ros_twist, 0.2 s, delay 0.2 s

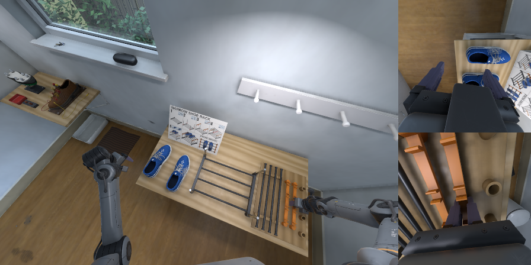R 123 -615 806, 0 0 -100, -45 -89 0, 17. L 420 380 1070, 0 0 -100, 78 -62 0, 94. Base. Camera 222 -7 1791, 45 -5 -89, -12 -99 0

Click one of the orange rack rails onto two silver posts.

right_twist: {linear: {x: 0.006, y: 0.016, z: 0.239}, angular: {x: 0.00, y: 0.00, z: 0.00}}
right_gripper: {position: 0.000}
left_twist: {linear: {x: 0.000, y: 0.000, z: 0.000}, angular: {x: 0.00, y: 0.00, z: 0.00}}
left_gripper: {position: 0.094}
cmd_vel: {linear: {x: 0.000, y: 0.000}, angular: {z: 0.00}}
